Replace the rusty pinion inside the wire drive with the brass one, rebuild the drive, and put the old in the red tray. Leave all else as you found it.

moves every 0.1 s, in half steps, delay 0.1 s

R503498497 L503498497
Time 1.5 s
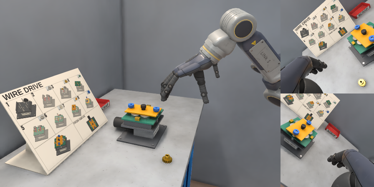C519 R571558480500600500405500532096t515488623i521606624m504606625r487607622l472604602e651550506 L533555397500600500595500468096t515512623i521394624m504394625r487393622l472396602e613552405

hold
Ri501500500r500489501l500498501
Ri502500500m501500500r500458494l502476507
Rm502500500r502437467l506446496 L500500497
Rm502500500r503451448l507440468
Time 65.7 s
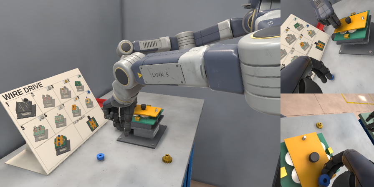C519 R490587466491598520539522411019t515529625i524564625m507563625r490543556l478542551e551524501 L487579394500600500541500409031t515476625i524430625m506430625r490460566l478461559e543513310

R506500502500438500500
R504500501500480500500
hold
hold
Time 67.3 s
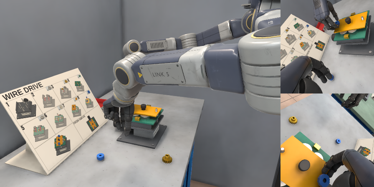C519 R490587466511597520452523415028t515524624i524568625m506568625r490542559l478540554e563530516 L487579394500600500541500409031t515476625i524430625m506430625r490460566l478461559e543513310

R500498503500602500500r500499505l501500502
R500500503498600499500r500499505l500500502
R501500506499602502500r500500502l500500502e497498497
R503500505500604500500r500500501
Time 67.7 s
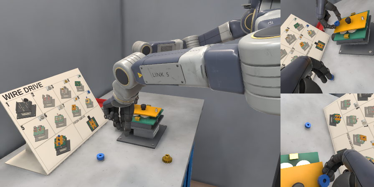C519 R489587466522597504404523482028t515525625i523568625m506568625r490540566l478540557e565531518 L487579394500600500541500409031t515476625i524430625m506430625r490460566l478461559e543513310

R502498504500606500500l501500501
R502498504500612500500l501500501
R505498504500616500500e468504453
R506500505500616500500l500499501
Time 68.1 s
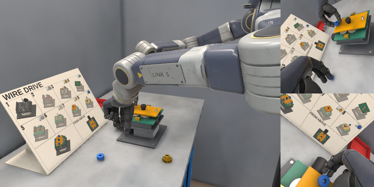C519 R489587466519597488417523551028t515525625i523568625m506568625r490540566l479540558e560533511 L487579394500600500541500409031t515476625i524430625m506430625r490460566l478461559e543513310

R506500505500618500500
R509502502500618497500e466502431
R510500500500616497500e468494432
R510500500501616498500e472494433
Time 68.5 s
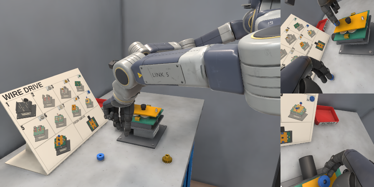C519 R489587467503597477487523596028t515525625i523568625m506568625r490540566l478539559e554534498 L487579394500600500541500409031t515476625i524430625m506430625r490460566l478461559e543513310

R508502499501608498500e478494438
R506500499500568500500
R506500499500524500500
hold
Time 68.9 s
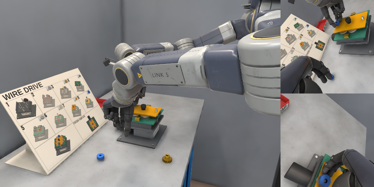C519 R490587466489597480547522585028t515525625i523568625m506568625r490540566l478539559e551533489 L487579394500600500541500409031t515476625i524430625m506430625r490460566l478461559e543513310

hold
R503498503t500505500i500496500m500496500
Rt500506500i500495500m500495500
Rt500501500i500495500m500495500
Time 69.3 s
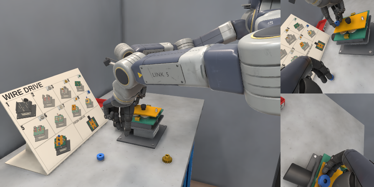C519 R490587467489597480547522585025t515526625i523566625m506566625r490540566l478539559e551533489 L487579394500600500541500409031t515476625i524430625m506430625r490460566l478461559e543513310

Rm500500499
Rt501511497i500497499m500496498r500500499
R502498501500492500500t502521494i499494498m499492497r500500497l501500497
R500498503500450500500t502523493i499492497m499490497
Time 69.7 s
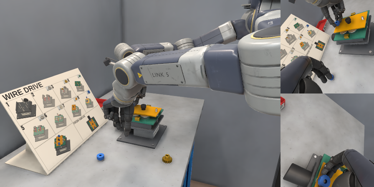C519 R490587466491598480540522589020t516529624i524564625m506565625r490540564l479539558e551533490 L487579394500600500541500409031t515476625i524430625m506430625r490460566l478461559e543513310

R499498504499406502500r500500497e516504550
R499498504499388502500t500520494m500490496r500500497l501501498
R497498503500384500500t500518494i499494498m500491496l501501498e525498561
R497498500500384500500t500520493i499493498r500500497l500500498
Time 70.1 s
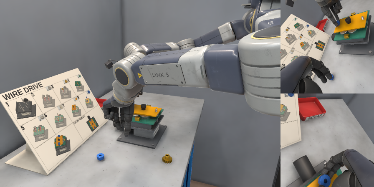C519 R490587466507597479470523593020t517529625i524563625m506564625r490540561l479540555e556534502 L487579394500600500541500409031t515476625i524430625m506430625r490460566l478461559e543513310

R498498499500384500500t500523492i498492497m500490496l500500498e529490562
R498498499499384502500t499524492i498491497r500501497l500500498
R498498499497384500500l500501498
R501498498498388499500e527494540
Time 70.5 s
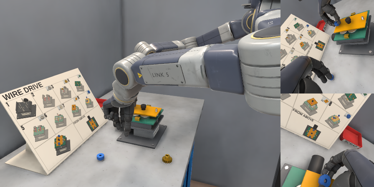C519 R489587466522597492409523535019t517529624i523563625m506564625r490541558l479540552e562533514 L487579394500600500541500409031t515476625i524430625m506430625r490460566l478461559e543513310

R501498498499394502500r499501499l500501499e517484532
R501498498499398502500e508478525
R503498500499400502500
R503498500498402499500t498523492r500501499l500501499
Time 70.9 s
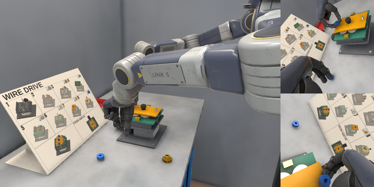C519 R490587466519597512415523452019t517530624i523563625m506564625r490542557l478541552e565529519 L487579394500600500541500409031t515476625i524430625m506430625r490460566l478461559e543513310

R503498500498404499500
R504498498498404499500e479492478
R506498499498400499500
R504498501498396499500
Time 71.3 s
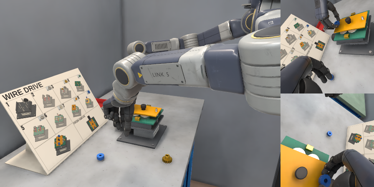C519 R490587466506597522471523407019t516530624i523563625m506564625r490542556l478542551e561528515 L487579395500600500541500409031t515476625i524430625m506430625r490460566l478461559e543513310

R504498501498390499500
R506498502500386500500e451472437
R506498502500384500500
R506498502500386500500
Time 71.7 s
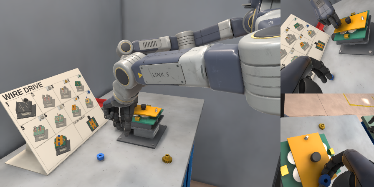C519 R490587466487597519552523418019t516530624i523563625m506564625r490542556l478542551e552524503 L487579394500600500541500409031t515476625i524430625m506430625r490460566l478461559e543513310

R506498502500424497500t497522492m500489496r500501500
R503498500500470497500
R503498500
hold
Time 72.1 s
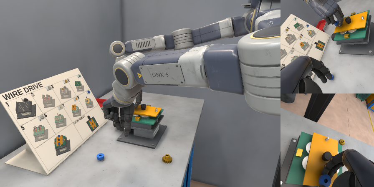C519 R490587466484598515571522433019t515530624i523563625m506565625r490543556l478542551e548522496 L487579395500600500541500409031t515476625i524430625m506430625r490460566l478461559e543513310

Rt498519494i499492498m500490497
Rt499508498i500497499m500496499
R503498500502502501500t500499500i500501500m500501500
Rt500498500i500502500m500502500
